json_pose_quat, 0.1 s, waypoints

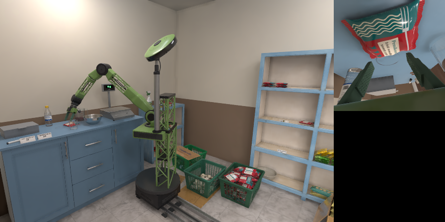R 913 266 63, 12 48 -87, -97 24 -1, 80. Base. Camera -630 1772 561, 28 -94 -20, -96 -29 1
{"arm": {"position": [0.913, 0.266, 0.063], "rotation": [0.203, -0.596, 0.761, 0.155], "gripper": 0.080}, "base": [0.000, 0.000, 0.000]}

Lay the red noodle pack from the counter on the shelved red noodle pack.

{"arm": {"position": [0.902, 0.251, 0.038], "rotation": [0.197, -0.604, 0.756, 0.156]}}
